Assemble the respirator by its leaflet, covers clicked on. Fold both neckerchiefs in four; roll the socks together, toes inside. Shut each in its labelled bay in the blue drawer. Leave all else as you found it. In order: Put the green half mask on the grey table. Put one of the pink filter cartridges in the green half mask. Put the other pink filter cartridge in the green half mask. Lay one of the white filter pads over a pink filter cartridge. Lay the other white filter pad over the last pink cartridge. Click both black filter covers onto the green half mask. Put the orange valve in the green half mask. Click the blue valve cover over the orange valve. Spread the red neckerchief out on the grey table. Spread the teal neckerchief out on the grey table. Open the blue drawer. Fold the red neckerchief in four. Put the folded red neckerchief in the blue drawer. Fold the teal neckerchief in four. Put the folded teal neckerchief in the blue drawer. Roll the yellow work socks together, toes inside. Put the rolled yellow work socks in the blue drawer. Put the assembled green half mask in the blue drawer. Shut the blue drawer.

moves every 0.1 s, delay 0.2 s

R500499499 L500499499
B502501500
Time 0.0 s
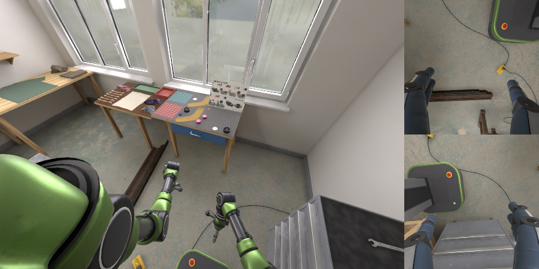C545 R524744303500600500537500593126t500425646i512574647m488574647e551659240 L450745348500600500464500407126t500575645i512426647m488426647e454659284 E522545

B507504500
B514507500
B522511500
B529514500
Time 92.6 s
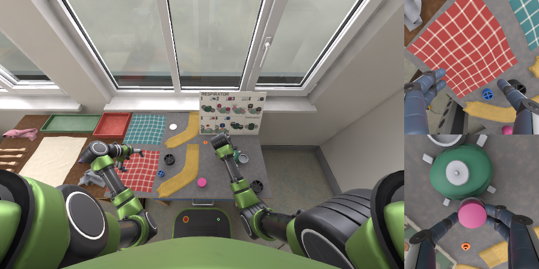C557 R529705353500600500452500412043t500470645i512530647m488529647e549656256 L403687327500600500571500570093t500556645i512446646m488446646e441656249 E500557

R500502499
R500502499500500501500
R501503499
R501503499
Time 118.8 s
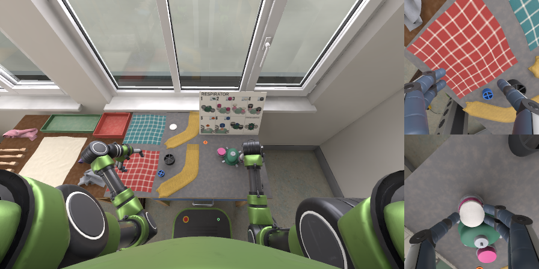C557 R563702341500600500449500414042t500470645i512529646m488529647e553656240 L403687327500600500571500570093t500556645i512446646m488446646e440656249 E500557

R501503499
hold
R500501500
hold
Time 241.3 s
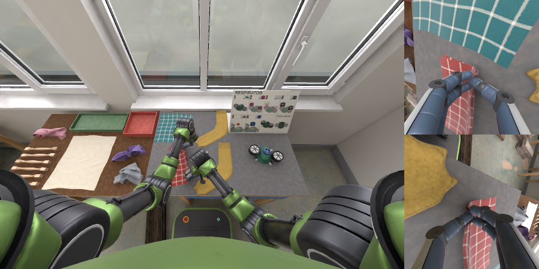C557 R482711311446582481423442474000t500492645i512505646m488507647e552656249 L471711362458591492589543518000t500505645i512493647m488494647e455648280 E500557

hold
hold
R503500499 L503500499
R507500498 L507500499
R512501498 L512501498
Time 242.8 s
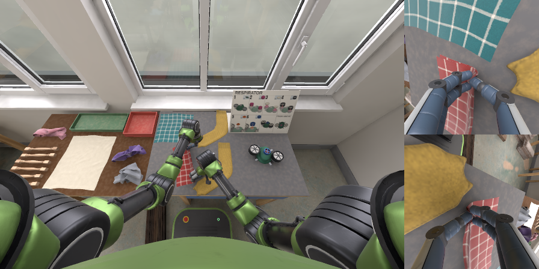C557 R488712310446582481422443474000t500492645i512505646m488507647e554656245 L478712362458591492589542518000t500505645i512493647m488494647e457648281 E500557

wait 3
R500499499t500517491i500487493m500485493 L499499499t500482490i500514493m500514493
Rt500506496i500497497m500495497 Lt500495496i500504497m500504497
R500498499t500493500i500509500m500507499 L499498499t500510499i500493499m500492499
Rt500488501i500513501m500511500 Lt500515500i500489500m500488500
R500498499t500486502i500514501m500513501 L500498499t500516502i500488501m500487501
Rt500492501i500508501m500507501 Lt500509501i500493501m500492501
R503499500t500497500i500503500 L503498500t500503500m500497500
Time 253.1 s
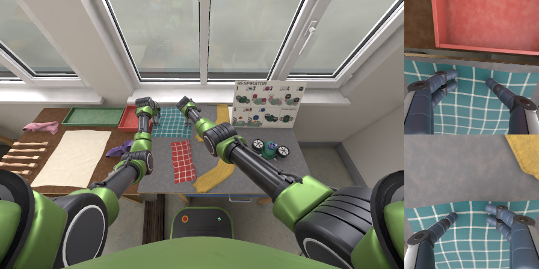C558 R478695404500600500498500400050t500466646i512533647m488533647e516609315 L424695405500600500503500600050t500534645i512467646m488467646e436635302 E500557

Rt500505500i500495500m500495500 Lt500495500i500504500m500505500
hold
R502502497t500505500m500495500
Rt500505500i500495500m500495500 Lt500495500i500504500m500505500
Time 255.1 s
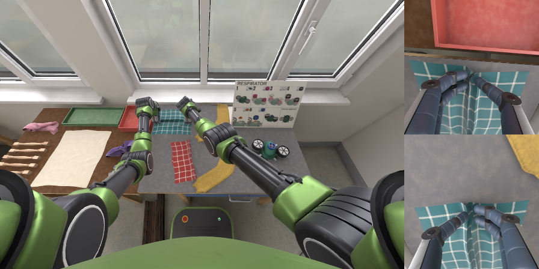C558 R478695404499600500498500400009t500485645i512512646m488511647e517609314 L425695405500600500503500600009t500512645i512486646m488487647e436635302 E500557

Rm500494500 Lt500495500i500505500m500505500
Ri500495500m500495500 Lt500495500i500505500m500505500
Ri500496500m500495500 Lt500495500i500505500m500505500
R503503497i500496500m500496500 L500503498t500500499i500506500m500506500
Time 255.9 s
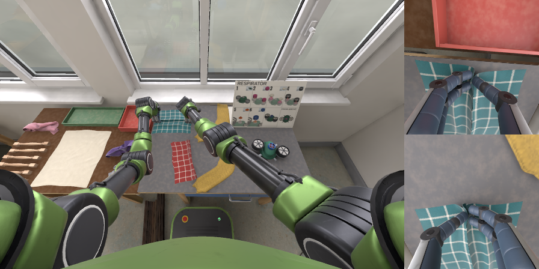C558 R478695404500600501498501400000t500485645i512502646m488501647e516609315 L424695405500600500503500600000t500509646i512493647m488493647e436635302 E500557

R503502497t500521490i500486492m500484491 Lt500476487i500517491m500518491
hold
R503502497 Lt500478488
R503502497 Lt500479488
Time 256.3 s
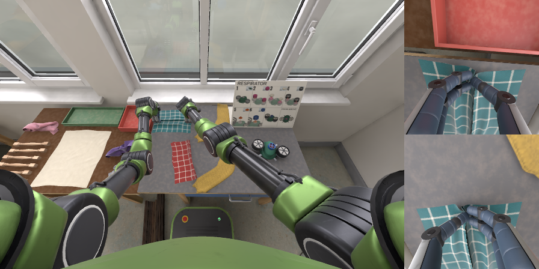C558 R478695404500600501498501400000t500488644i512500645m488500646e516609314 L425695405500600500503500600000t500506645i512492646m488494647e436635302 E500557

hold
L500503498
R503503496
hold
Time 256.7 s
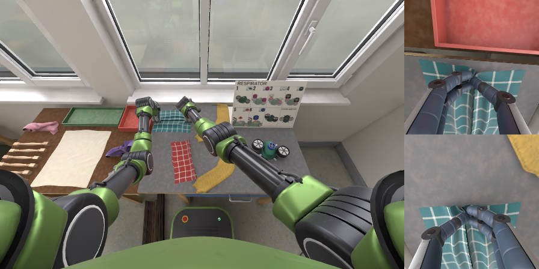C558 R478695404500600501498501400000t500488644i512500645m488500646e516608315 L425695405500600500503500600000t500506645i512493646m488494647e436635302 E500557

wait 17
R504501497e500495502 L499502498
R504496497e500490502 L499497498e500492501
R504487497e500482502 L500488498e500484501
R503477497e502481499 L500478498e500477501
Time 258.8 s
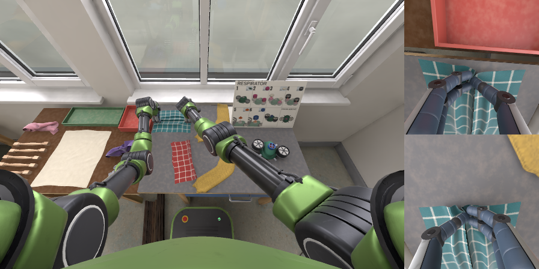C558 R478695404500600501498501400000t500488644i512500645m488500646e516607315 L425695405500600500503500600000t500506645i512493646m488494647e436634302 E500557

R503468496e504484495 L500468498e500473502
R503467495e504482496 L500467498e500472502
R503469496e502477499 L500469499e500471503
R503472498e500471502 L500472499e499471503
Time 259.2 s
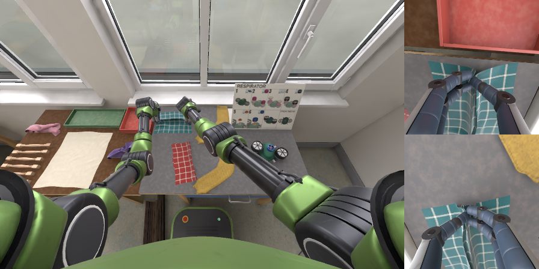C558 R478696402500600500498500400000t500488644i512500645m488499646e517612312 L425696403500600500502500600000t500506645i512493646m488495647e437636300 E500557

R503474498e500470503 L499474499e499472503
R503473498e500471502 L499473499e500472502
R503472498e500471502 L500473499e500472502
R503473497e500470503 L500473499e500472503
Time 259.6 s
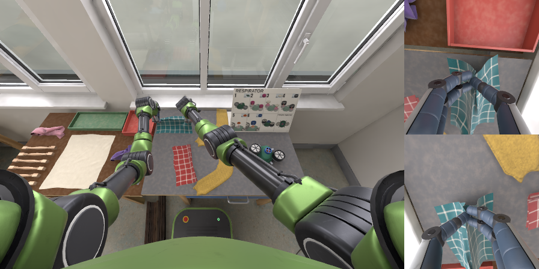C557 R478694405500600500500500400000t500488644i512500645m488499646e519609315 L425694405500600500501500600000t500506645i512493646m488495647e439633301 E500557

R503473497e500470503 L500473498e500472503
R503475498e499465505 L500475499e500471503
R502481498e496459509 L500481499e500473503
Re497469509 Le500482503
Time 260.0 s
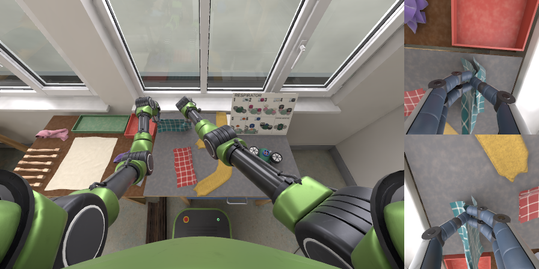C558 R478693401500600500499500400000t500488644i512500645m488499646e518610311 L425694402500600500502500600000t500506645i512493646m488495647e437634299 E500557

hold
R503498497
hold
hold
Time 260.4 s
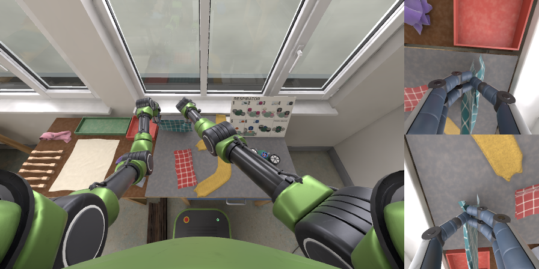C558 R473698404500600500499500400000t500488644i512500645m488499646e512610315 L420698405500600500502500600000t500506645i512493646m488495647e433637301 E500557

hold
hold
hold
hold
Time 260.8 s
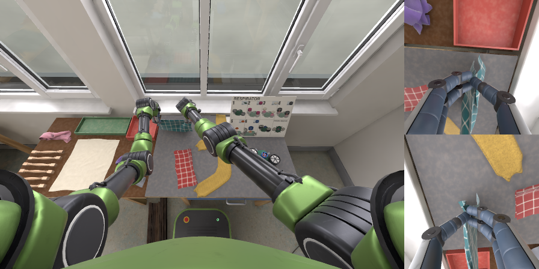C558 R474698404500600500498500400000t500488644i512500645m488499646e512611315 L420698405500600500502500600000t500506645i512493646m488495647e433637301 E500557

hold
hold
hold
hold
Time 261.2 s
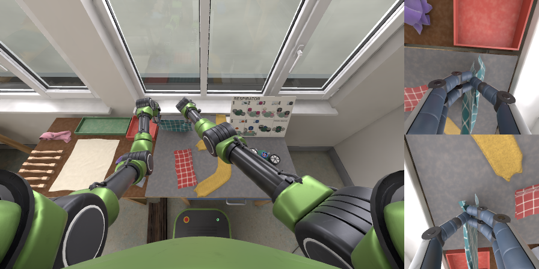C558 R474698404500600500498500400000t500488644i512500645m488499646e512611315 L420698405500600500502500600000t500506645i512493646m488495647e433637301 E500557

hold
hold
R501497489498503501500 L498498496500503501500
R499497479496506503500 L497497493500507501500
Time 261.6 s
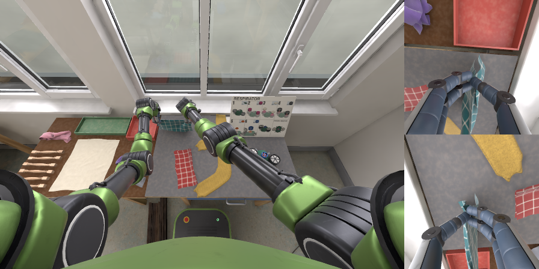C558 R474698404500600500498500400000t500488644i512500645m488499646e512611315 L420698405500600500502500600000t500506645i512493646m488495647e433637301 E500557

R496497467494510505500 L495497489499511501500
R494496458493513506500 L494496487499514501500
R491496453492515506500 L494496485498517502500
R489496450491516507500 L494496484498518502500
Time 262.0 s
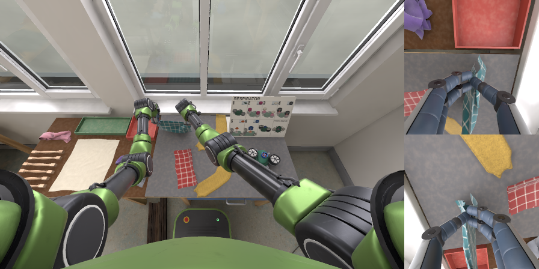C558 R472697395495600495489495401000t500488644i512500645m488499646e515623306 L419698402499600499513501599000t500506645i512493646m488495647e432638299 E500557

R487497450490516507500 L494496483498519502500
R486497450490517507500 L494496483498519502500
R484498450490517507500 L494496482498519502500
R483498450490517507500 L495497482498519502500
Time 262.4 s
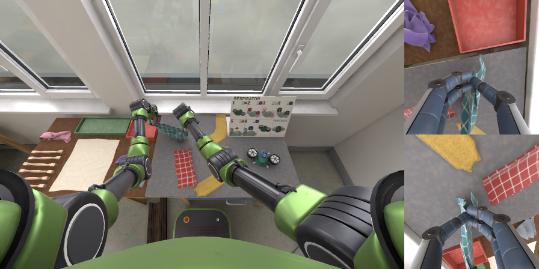C558 R467696379485598487472483406000t500488644i512500645m488499646e517633297 L417697397496600497534504594000t500505645i512493646m488495647e430640297 E500557

R481498450490516508500 L495497481498519502500
R479498451490516508500 L495497481498519502500
R478499451489517507500 L496497481498519501500
R477499452489517507500 L496498480498519501500
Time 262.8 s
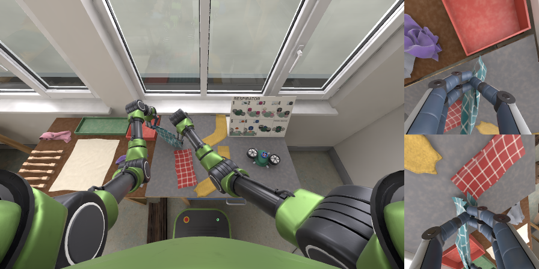C558 R460696362474594481457470415000t500488644i512500645m488499645e519639288 L415696391493600496553507584000t500505645i512493646m488495647e429642294 E500557

R475499453490517507500 L496498480498519502500
R474500454490516507500 L496498479498519502500
R473500454490516508500 L497499478498519502500
R472500455490516508500 L497499477498519502500
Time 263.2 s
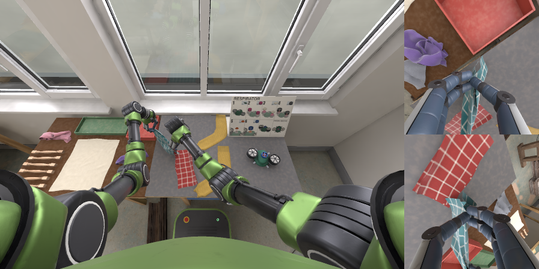C558 R450696345460589476443456431000t500489644i512500645m488499645e519643281 L413696383490599495572510568000t500505645i512493646m488495647e429644291 E500557

R471500455490516508500 L497499477498519502500
R469500456490516507500 L497499476498519502500
R469501457490516507500 L497499475498519502500
R468501458490517507500 L497500475498519501500
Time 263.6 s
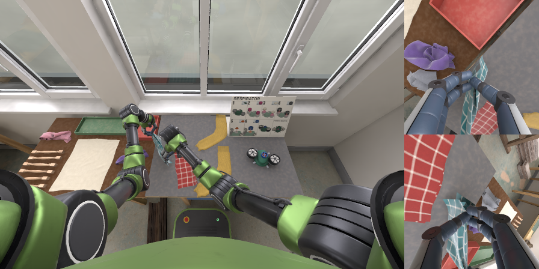C558 R440696332449583475436445446000t500489644i512500645m488499645e519646275 L412696377487599496584513553000t500505645i512493646m488495647e429646287 E500557

R467501459490517508500 L497500474498519501500
R466501460490516508500 L497500473498519502500
R468501464491515507500 L497500474498517502500
R471501468492513506500 L497500476498515502500
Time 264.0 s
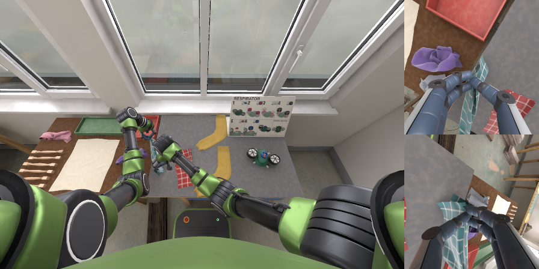C558 R429696318438575478433434466000t500489644i512500645m488498645e519647270 L411697368485599497593515533000t500505645i512493646m488495647e429648282 E500557

R476501474494511505500 L497500481498512501500
R482501480495508504500 L498500485498510501500
R489500488497505503500 L499499491
hold
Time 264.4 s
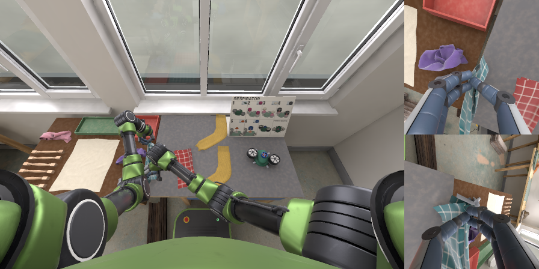C558 R419697310431570482433428481000t500489644i512500645m488498645e518648267 L410697361483598497597517518000t500505645i512493646m488495647e430650278 E500557

hold
hold
hold
hold
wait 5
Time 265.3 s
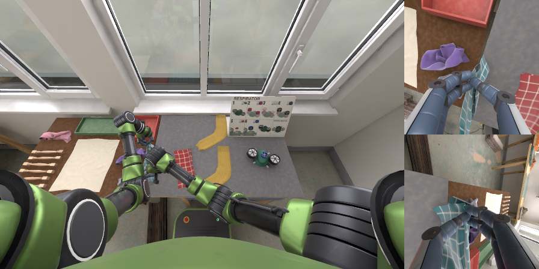C558 R418697308429568482434427483000t500489644i512500645m488498645e518648267 L409697360482598497597518515000t500505645i512493646m488495647e430650278 E500557

R502500499 L502499500501501500500
R504503500500499500500 L504501501
R506507502 L508504501
R510510503 L511508502500501501500
R513512503 L514510502500501502500
R515513502501499499500 L516512502500501503500
R516513502 L516512501500500504500
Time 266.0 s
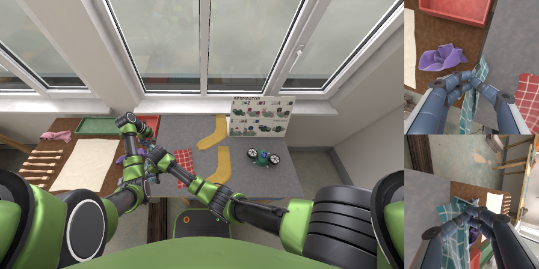C558 R420699309429568481434427483000t500489644i512500645m488498645e519648267 L412699361482598497597518514000t500505645i512493646m488495647e431650278 E500557

R516513502 L517513501500500505500
R516514502500500499500 L517513501500500505500
R516514502m500487493 L517514501499500505500
R516513501500500499500 L517514501499500506500
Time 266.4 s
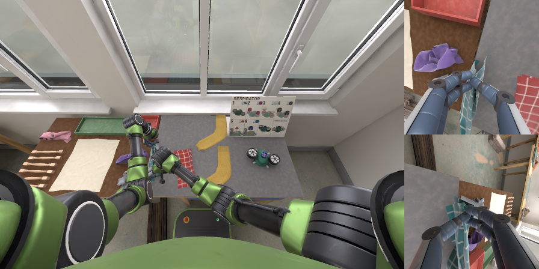C558 R425704310430569481433428482000t500489644i512500645m488498645e522650266 L417704361477597497596523514000t500505645i512493646m488495646e434651277 E500557

R517513501 L517514501499500506500
R518513501501500499500 L518513502500500506500
R518513502 L518512502500500507500
R517512502501501499500 L518512502499500507500
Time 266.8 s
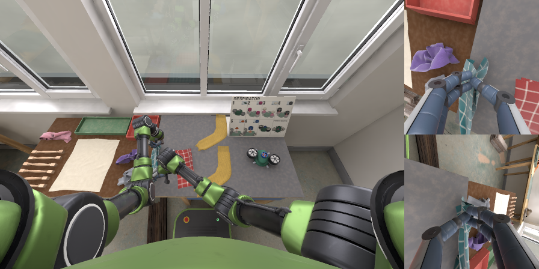C558 R430709311431570481433428482000t500489644i512500645m488498645e525651265 L422709362471596496595530514000t500505645i512493646m488495646e436651277 E500557

R517512501500500499500 L518512502499500507500
R517512501500500498500 L518512502499500507500
R517513502 L518512502500500508500
R517513502 L519512502500500509500
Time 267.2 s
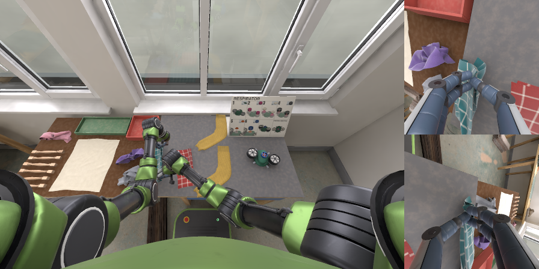C558 R436714312432571482431429482000t500489644i512500645m488498645e528652264 L428714363462592494591538513000t500505645i512493646m488495646e439651278 E500557

R518513501 L519512501499500509500
R518512501500500499500 L519513501499500509500
R518512501 L518513502499500509500
R517512501501500499500 L518512502499500509500
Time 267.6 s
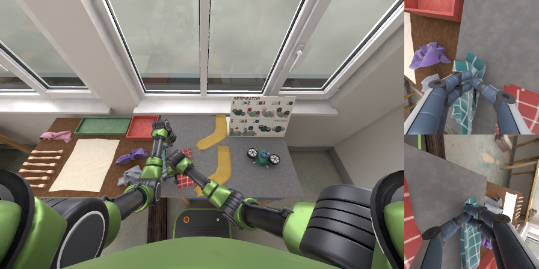C558 R442719313433572482431430482000t500489644i512500645m488498645e531653262 L434718364453588493587548513000t500505645i512493646m488495646e442650279 E500557

R516512501501500499500 L517511502499500508500
R514510501 L515509501499500507500
R511508501 L512508501500500506500
R509506500 L510506500500501505500
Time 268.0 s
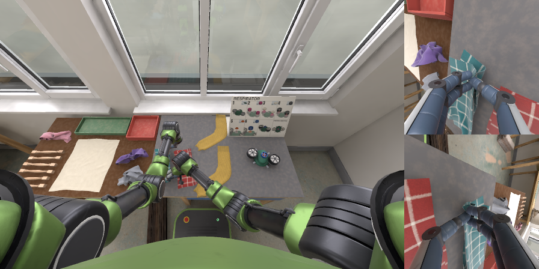C558 R447722313433572482430431481000t500489644i512500645m488498645e534654261 L439722365445583492582556512000t500505645i512493646m488495646e446649283 E500557

L506503500
hold
hold
hold
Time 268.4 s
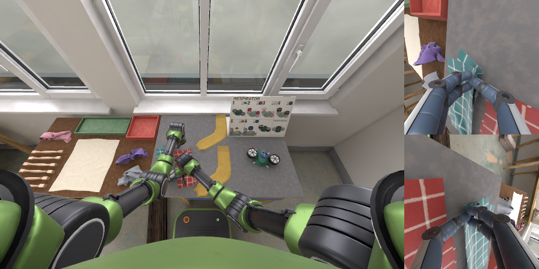C558 R449724314434573482430431481000t500489644i512500645m488498645e534654261 L442724365440580492579560511000t500505645i512493646m488495646e448648284 E500557

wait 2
R500500500 L500500500
L499500500
R500500500
R500500500
hold
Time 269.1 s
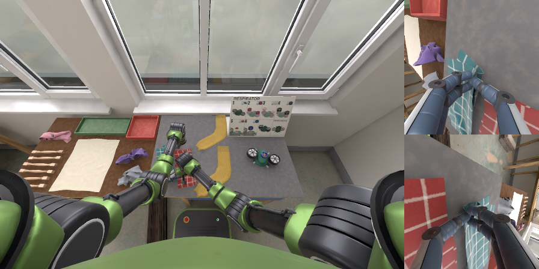C558 R449724314434573482430431481000t500489644i512500645m488498645e534654261 L442724365440580492579560511000t500505645i512493646m488495646e448648285 E500557

hold
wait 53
R496494498501501500500 L496493498500499498500
R491488497501503501500 L491487497500499495500
R486481496502504503500 L485480496501499491500
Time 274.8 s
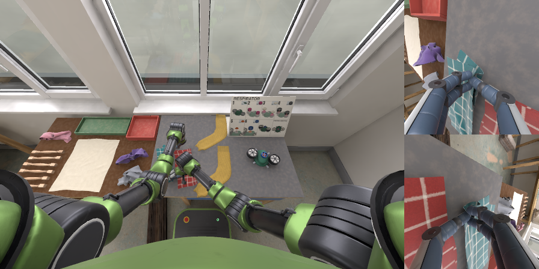C558 R449724314434573483430431481000t500489644i512500645m488498645e534654261 L441724365441580492579560512000t500505645i512493646m488495646e447648284 E500557

R482477495503504505500 L481476496502499488500
R479473494503504506500 L477472495502500486500
R477471494503504507500 L475470495502500486500
R475471494503505507500 L473470495502500486500
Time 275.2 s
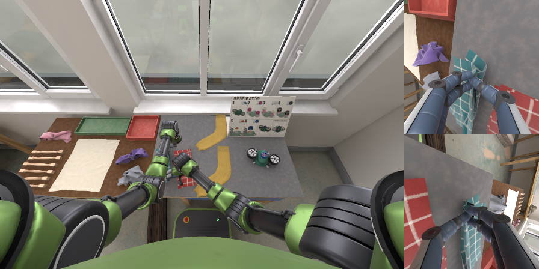C558 R443717313430570488432429483000t500489644i512500645m488498645e534654259 L435717364452587493586549513000t500505645i512493646m488495646e443650279 E500557

R474473495503505507500 L472471495502500485500
R473474495503505507500 L472472495502500485500
R473474495503505507500 L471473494502500485500
R472474494503505507500 L471474494502500485500
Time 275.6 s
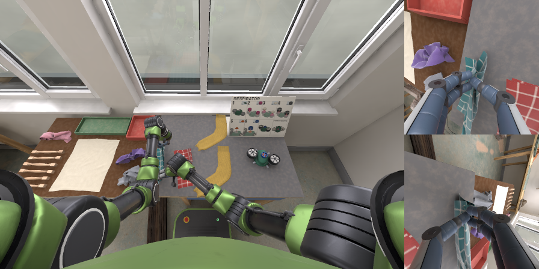C558 R434708312424565495437424484000t500489644i512500645m488498645e534654258 L427707363468595495594532514000t500505645i512493646m488495646e438651277 E500557

R472476494502506507500 L469475494502500486500
R469480493502506507500 L467480494502500487500
R467486493503506506500 L465485494501500489500
R465491493503505504500 L464491494501500493500
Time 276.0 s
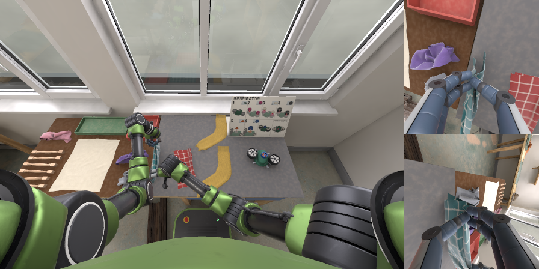C558 R424700310419559502442420486000t500489644i512500645m488498645e531654258 L416699361485599498598516515000t500505645i512493646m488495646e432651277 E500557

R465495493504505503500 L464494494
R467499493503505502500 L467498494500500499500
R471501494503505501500 L470500494
R477501495503503501500 L476501495
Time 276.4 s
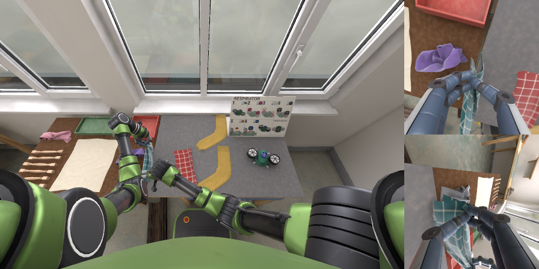C558 R412698308417555509444418486000t500489644i512500645m488498645e525652259 L404697359491600499598509515000t500505645i512493646m488495646e427649278 E500557

R484501496502502501500 L483500496
L491500498
hold
L499499499
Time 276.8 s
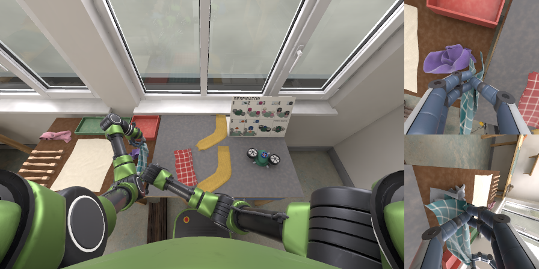C558 R405698307417554513444418486000t500489644i512500645m488498645e520650260 L398698358491600499599509515000t500505645i512493646m488495646e424649279 E500557

hold
hold
hold
hold
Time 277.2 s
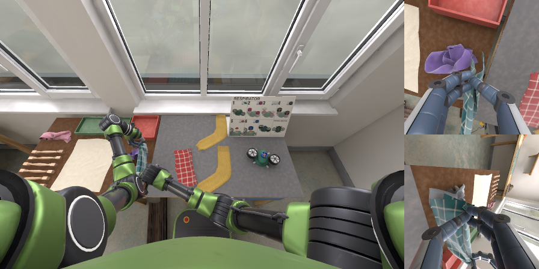C558 R405698307417554513444418486000t500489644i512500645m488498645e520650260 L397698358491600499598509515000t500505645i512493646m488495646e424648279 E500557

hold
hold
hold
hold
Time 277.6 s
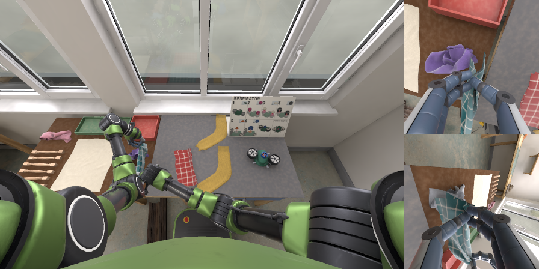C558 R405698307417554513444418486000t500489644i512500645m488498645e520650260 L397698358491600499598509515000t500505645i512493646m488495646e424648279 E500557

hold
hold
hold
R502501499500500499500 L503502500
